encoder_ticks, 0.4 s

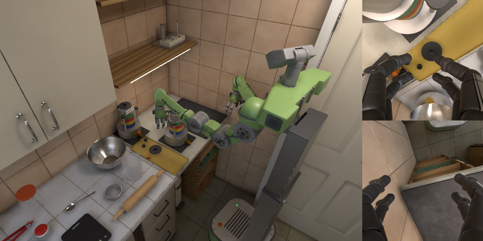R joints 15 -29 92 53 112 156 12, 445 -294 190, 0 -1 -100, 8 100 -1, 105, tips 19 -61 146, 18 61 146, -18 61 147, -18 -61 147. L joints 5 42 41 25 134 129 97, 687 254 225, 8 1 -100, -85 53 -6, 36, tips 18 26 147, 18 -26 147, -18 -26 147, -18 26 146. Torso joints 838. Base. Camera -243 982 1221, 54 -55 -63, -71 -70 0
2217,1717,3091,2656,3327,3827,2186,105,19,-61,146,18,61,146,-18,61,147,-18,-61,147,2107,2521,2509,2338,3568,3511,3147,36,18,26,147,18,-26,147,-18,-26,147,-18,26,146,838,0,0,2048

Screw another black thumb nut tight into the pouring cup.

2217,1718,3091,2655,3327,3827,2186,106,18,-61,146,18,61,147,-18,61,147,-18,-62,147,2111,2530,2487,2341,3582,3483,3139,36,18,26,147,18,-26,147,-18,-27,147,-18,26,146,838,0,0,2048
